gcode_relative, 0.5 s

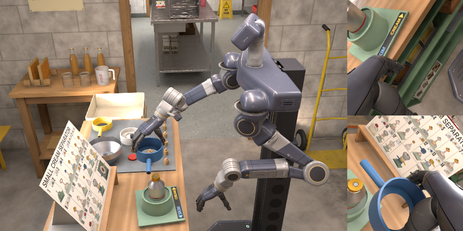R 472 93 252, 4 1 -100, 90 43 5, 96, tips 15 -14 121, 21 115 118, 4 114 121, -12 109 120, -29 106 100. L 204 254 50, -23 7 -97, -89 39 23, 96, tips 15 12 123, 21 -106 124, 4 -106 125, -13 -107 121, -28 -104 102. Base. Camera 380 1322 1093, -1 -87 -49, -100 2 -2

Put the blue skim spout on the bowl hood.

T1 G91 G1 X-25.5 Y95.5 Z-31.0 A0.0 B-0.1 C6.9 S96.0
T1 M100 (thumb) -1.4 -0.6 -0.7
T1 M100 (ring) 0.5 -1.2 0.5
T2 G91 G1 X-0.1 Y0.9 Z-0.2
